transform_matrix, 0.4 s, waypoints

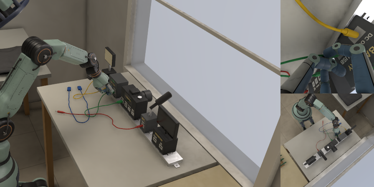R 570 220 41, 49 -6 -87, 87 1 49, 15, tips 0 28 102, 7 -4 125, -9 -3 125. Base. Camera 25 -1316 1071, 37 77 -53, 92 -38 10
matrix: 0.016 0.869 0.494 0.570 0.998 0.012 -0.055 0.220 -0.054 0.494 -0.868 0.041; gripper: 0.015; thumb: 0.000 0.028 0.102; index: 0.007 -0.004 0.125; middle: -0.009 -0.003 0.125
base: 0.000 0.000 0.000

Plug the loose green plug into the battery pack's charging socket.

matrix: 0.022 0.814 0.580 0.586 0.999 0.006 -0.045 0.222 -0.040 0.580 -0.813 0.042; gripper: 0.001; thumb: 0.000 0.028 0.100; index: -0.004 0.000 0.119; middle: 0.003 -0.001 0.119
